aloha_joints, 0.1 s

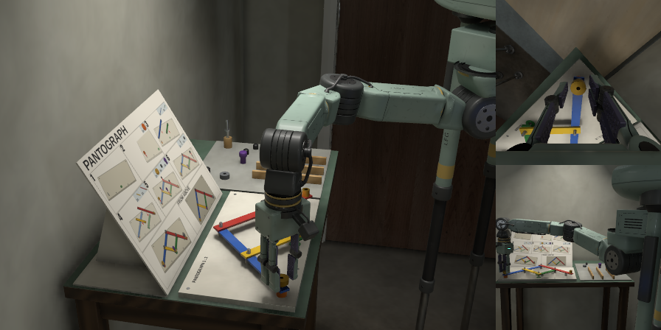R joints 27 100 -92 63 -80 93 -50, 867 53 53, 0 0 -100, 100 -6 0, 36. Torso joints 619. Base. Camera 1481 759 706, -55 -72 -42, -79 61 0
[0.477, 1.747, -1.599, 1.104, -1.396, 1.627, -0.876, 0.30, 0.619, 0.000, 0.000, 0.000]

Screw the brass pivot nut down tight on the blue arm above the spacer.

[0.475, 1.736, -1.581, 1.102, -1.415, 1.640, -1.371, 0.30, 0.619, 0.000, 0.000, 0.000]
